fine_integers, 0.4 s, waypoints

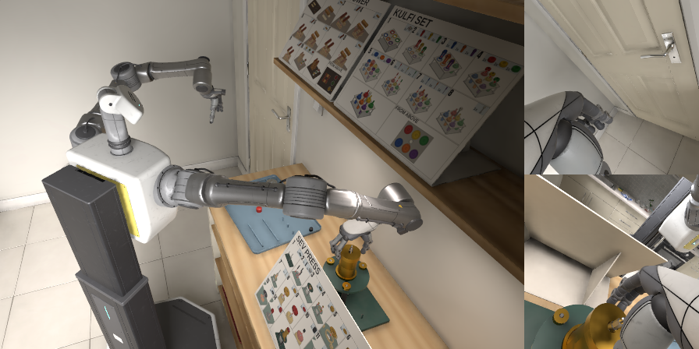R 270 -713 200, 1 0 -100, -59 81 0, 69, tips 12 8 134, 26 93 135, 6 94 136, -11 44 71. L 661 82 318, 0 0 -100, -94 -35 0, 104, tips 9 10 133, 25 -112 135, 6 -113 135, -11 -113 131. Base. Camera -556 -848 1083, 70 40 -59, 49 -87 1
26972,-71343,19992,-9639,29799,-8,6933,1161,805,13400,2554,9336,13541,640,9381,13573,-1091,4383,7087,66141,8226,31831,-25758,17966,40,10370,877,991,13309,2491,-11246,13485,648,-11256,13531,-1138,-11323,13129,0,0,0

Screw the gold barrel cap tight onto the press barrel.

26873,-71169,19992,-21702,22651,-25,6933,1126,799,13397,2650,9482,13540,641,9368,13573,-1093,4382,7097,66126,8289,31836,-25766,17976,33,10370,877,991,13309,2492,-11246,13485,648,-11256,13531,-1139,-11323,13129,-3,-11,0
